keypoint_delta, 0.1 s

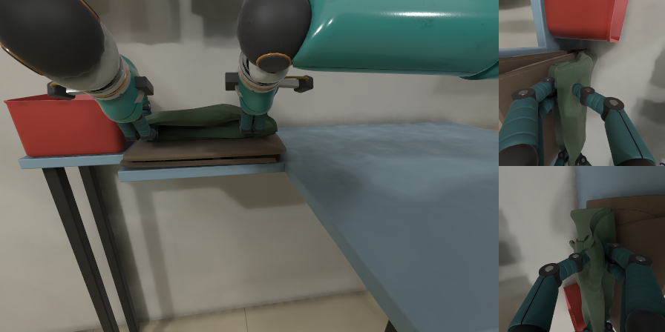R -2 70 463, -11 44 89, 5 90 -44, 4, tips 0 6 142, 12 26 145, -12 27 145. L -189 73 432, -11 43 89, -6 -90 43, 3, tips 0 -7 142, 12 -27 146, -12 -27 146. Base. Head -8 23. Camera 944, 0 39 92, 100 0 0

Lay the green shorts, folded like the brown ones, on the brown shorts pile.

R501501497500509497500501500t500519486i500481494m500481495 L500502497500507496499498500t500481486i500520494m500520494 B500500500
